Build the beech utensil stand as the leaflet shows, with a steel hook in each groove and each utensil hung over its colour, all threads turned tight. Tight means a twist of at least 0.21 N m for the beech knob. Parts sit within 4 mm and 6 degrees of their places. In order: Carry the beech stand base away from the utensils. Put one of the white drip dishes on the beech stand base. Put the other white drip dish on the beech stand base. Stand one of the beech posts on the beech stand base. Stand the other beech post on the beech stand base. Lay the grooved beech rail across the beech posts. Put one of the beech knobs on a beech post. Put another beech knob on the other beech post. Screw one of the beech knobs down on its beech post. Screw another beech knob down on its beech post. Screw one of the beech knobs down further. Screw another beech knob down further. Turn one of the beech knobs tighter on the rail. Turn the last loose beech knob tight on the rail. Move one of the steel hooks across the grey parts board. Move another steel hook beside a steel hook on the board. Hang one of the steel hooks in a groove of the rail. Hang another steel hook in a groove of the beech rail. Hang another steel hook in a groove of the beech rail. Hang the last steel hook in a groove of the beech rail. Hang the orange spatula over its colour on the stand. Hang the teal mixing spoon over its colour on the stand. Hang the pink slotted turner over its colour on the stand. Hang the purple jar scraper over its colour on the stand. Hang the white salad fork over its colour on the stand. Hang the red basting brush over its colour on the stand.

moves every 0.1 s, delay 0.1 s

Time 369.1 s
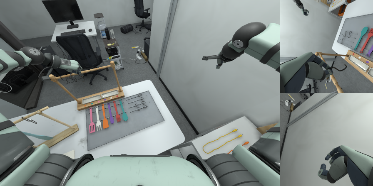C556 R611587356531595502547483587007t515525590i515553592m506536562r492534556e601533271 L404599357487592538405500468000t513466604i515458605m505463558r492465551e403526273 E500555

L490512507
L497512504
L500507501
hold
hold
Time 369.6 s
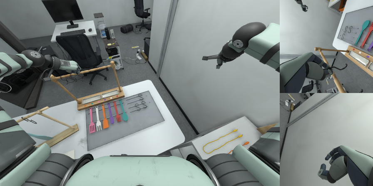C556 R611587356531595502547483587007t515525590i515553592m506536562r492534556e601533271 L401604360486591540406500466000t513466604i515458605m505463558r492465551e402529274 E500555

hold
L499499503500497500500
L498500509500494500500
L497501513500493500500
L497502514500492500500
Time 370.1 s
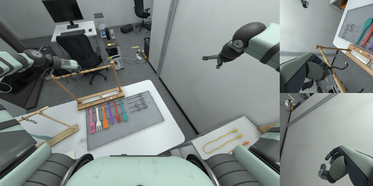C556 R611587356531595502547483587007t515525590i515553592m506536562r492534556e601533271 L400604363483591538408500460000t513466604i515458605m505463558r492465551e402530276 E500555

L498503511501494500500
L498505507501497501500
L498505505
L498505503500499500500
L499503501
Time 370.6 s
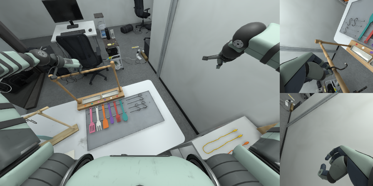C556 R611587356531595502547483587007t515525590i515553592m506536562r492534556e601533271 L399607368480591538411500454000t513466604i515458605m505463558r492465551e403533280 E500555

L500500499500500500500
hold
hold
Lt500501499i500499500
hold
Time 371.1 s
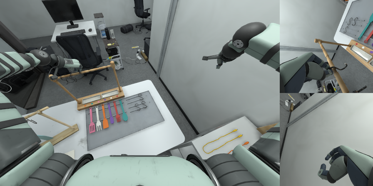C556 R611587356531595502547483587007t515525590i515553592m506536562r492534556e601533271 L399607368480591538411500454000t513466604i515457605m505463558r492465551e403534280 E500555

hold
Lt500503500i500499500
Lt499504501
Lt499504501i500499500
hold
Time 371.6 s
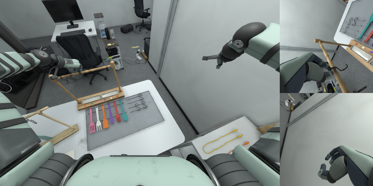C556 R611587356531595502547483587007t515525590i515553592m506536562r492534556e601533271 L399607368480591538411500454000t512470604i515456605m505463558r492465551e403534280 E500555

Lt500502500i500499500
hold
Li500499500
hold
Li500499500
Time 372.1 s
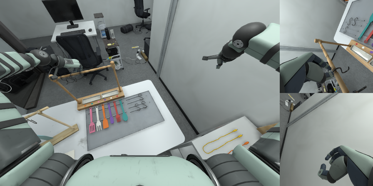C556 R611587356531595502547483587007t515525590i515553592m506536562r492534556e601533271 L399607368480591538411500454001t512472604i515454605m505463558r492465551e403534280 E500555

hold
Li500499500
hold
Li500499500
hold
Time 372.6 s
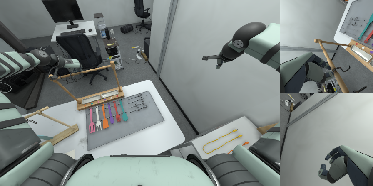C556 R611587356531595502547483587007t515525590i515553592m506536562r492534556e601533271 L399607368480591538411500454001t512472604i515453605m505463558r492465551e403534280 E500555

Li500499500
hold
Li500499500
hold
hold
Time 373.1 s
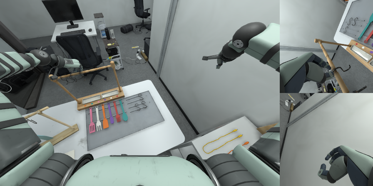C556 R611587356531595502547483587007t515525590i515553592m506536562r492534556e601533271 L399607368480591538411500454002t512472604i515452605m505463558r492465551e403534280 E500555

Li500499500
hold
hold
Li500499500
hold
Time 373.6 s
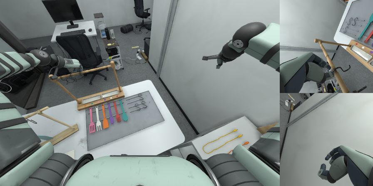C556 R611587356531595502547483587007t515525590i515553592m506536562r492534556e601533271 L399607368480591538411500454002t512472604i515451605m505463558r492465551e403534280 E500555

hold
Li500499500
hold
hold
Lt500502500i498497500m500500505r500501504
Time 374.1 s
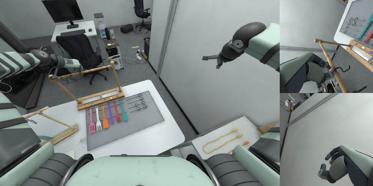C556 R611587356531595502547483587007t515525590i515553592m506536562r492534556e601533271 L399607368480591538411500454003t512472604i515450605m505463558r492465551e403534280 E500555

hold
L501496498
L502490496
L504481493t501500500
L507471489
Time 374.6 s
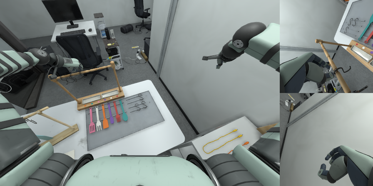C556 R611587356531595502547483587007t515525590i515553592m506536562r492534556e602533271 L400603367480591538411500454006t512474604i513448605m505463562r492466555e404531278 E500555

L517480488499498499500
L529506489497496497500
L537528491496495497500
L539537494496495497500
L539539494496495496500
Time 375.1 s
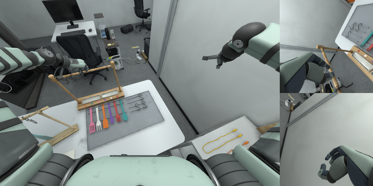C556 R611587356531595502547483587007t515525590i515553592m506536562r492534556e601533271 L414608362482593532414501449006t513474604i513448605m505463562r492466555e410525278 E500555

L538539493496495496500
L538538492496495497500e510512517
L538537492496495497500e511514519
L538538492496495496500
L538538493497495496500
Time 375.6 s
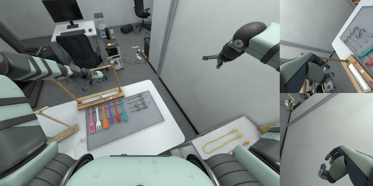C556 R611586356531595502547483587007t515525590i515553592m506536562r492534556e601533271 L435628358485596523419502441006t513474604i513448605m505463562r492466555e416531287 E500555

L538539493497495497500
L538538494496495497500
L538538493496495496500
L537537493496495496500
L537538493496495497500
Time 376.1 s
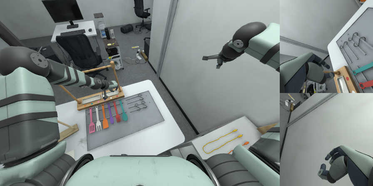C556 R611587356531595502547483587007t515525590i515553592m506536562r492534556e601533271 L455649355490598514426502433006t513474604i513448605m505463562r492466555e425543298 E500555

L538539493497495497500
L538539493497494496500
L538538493496494496500
L537538493496495497500
L536538493497495497500
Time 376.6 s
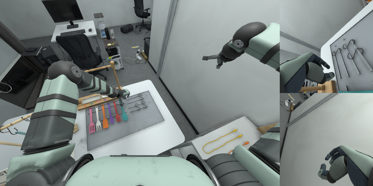C556 R611587356531595502547483587007t515525590i515553592m506536562r492534556e601533271 L476671351495600506433501426006t513474604i513448605m505463562r492466555e438560306 E500555

L535536493497495497500
L534534494497496497500
L527527495498497497500
L518519496498497498500
L509509497
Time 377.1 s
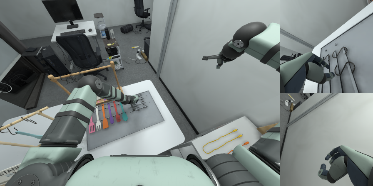C556 R611587356531595502547483587007t515525590i515553592m506536562r492534556e601533270 L492687348499600500439500421006t513474604i513448605m505463562r492466555e448577307 E500555

hold
hold
hold
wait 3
L498500500
hold
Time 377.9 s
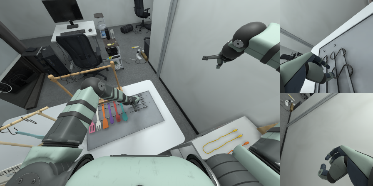C556 R611587356531595502547483587007t515525590i515553592m506536562r492534556e601533271 L493688348499600500439500421006t513474604i513448605m505463562r492466555e449578307 E500555

hold
hold
L499505497500499499500t500499500i500501500
L499512494500497499500t500496499i500504499m500500498r500500499
L498519491500495500500t500499500i500501500m499500500r500500501
L498522491501495500500t500497499i500503499m500500499r500500499
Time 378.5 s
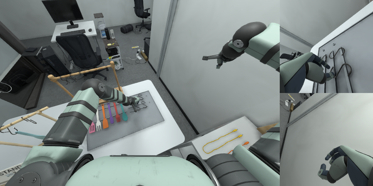C556 R611587356531595502547483587007t515525590i515553592m506536562r492534556e601533271 L492692347500600500441500419003t513472604i513449605m505463562r492466555e449582307 E500555

L499519493t500501501i500499501m500500501r500500501
L499513496t500498500i500502500r500500499
L500506499500499500500m500500498r500500498
L499503498t500501500i500498500m500500501r500500501
Li500497500m500500501r500500501
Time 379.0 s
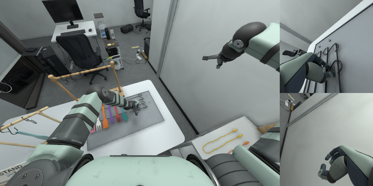C556 R611586356531595502547483587007t515525590i515553592m506536562r492534556e601533271 L492698346500600501445501416003t513472604i513451605m505463561r492466554e450588307 E500555

hold
Lt500499501i500499501
L499501498t500496501i500502501
L499499498
Lt500494500i500505500
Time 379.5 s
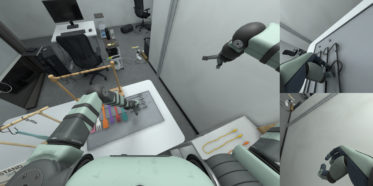C556 R611587356531595502547483587007t515525590i515553592m506536562r492534556e601533271 L492698345500600500445500416002t512471605i513450606m505463563r492466555e450587306 E500555

Lt501492499i501506499
Li501506499
Lt501494498i501503499
Lt500494498i500504499m500500498r500500498
Lm500500497
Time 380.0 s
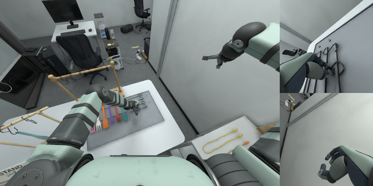C556 R611586356531595502547483587007t515525590i515553592m506536562r492534556e601533271 L492698345500600500445500416000t513467605i514455605m505463563r492466555e450587306 E500555

L499502500i500504499r500500497
L499503500m500500497
Lr500500498
Lm500500498r500499498
L499501500t501494498
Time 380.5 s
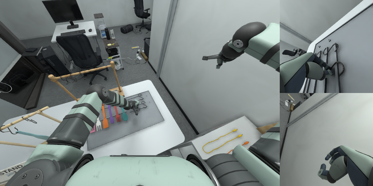C556 R611586356531595502547483587007t515525590i515553592m506536562r492534556e601533272 L492698346500600500445500416000t512467605i514456605m505463559r492466552e450588307 E500555

L499499500
hold
hold
hold
L499499499
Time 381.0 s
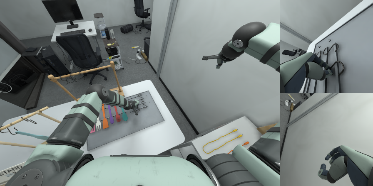C556 R611587356531595502547483587007t515525590i515553592m506536562r492534556e601533271 L492698345500600500445500416000t513466604i514456605m505463558r492465551e450587306 E500555

L499498499
L499493499
L498486499500501500500
L493481499500504500500
L488480498500508500500e486483503
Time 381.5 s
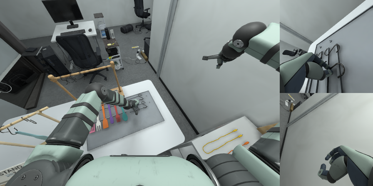C556 R611587356531595502547483587007t515525590i515553592m506536562r492534556e601533271 L492694345500600500444500417000t513466604i514456605m505463558r492465551e449582307 E500555

L481486498500514499500
L477494499500518499500t500496499i501504498
L474499499500519500500
L474499499500519500500
L475499498500519500500t500497499i500501500
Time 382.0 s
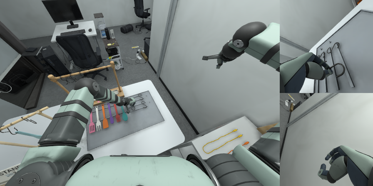C556 R611586356531595502547483587007t515525590i515553592m506536562r492534556e601533271 L481690345500600500423500436000t512464604i514458604m505463558r492465551e440579307 E500555

L475499498500519500500
L474499498499519500500
L474499498499519500500
L475499498500519500500
L475499499500519500500
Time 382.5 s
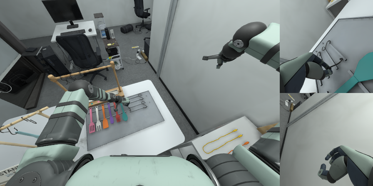C556 R611586356531595502547483587007t515525590i515553592m506536562r492534556e601533271 L468689345500600500406500467000t512464604i514456605m505463558r492465551e433582306 E500555

L475499498500519500500
L474498498500519500500
L475499498500519500500
L476499498500519500500
L479499498500516500500
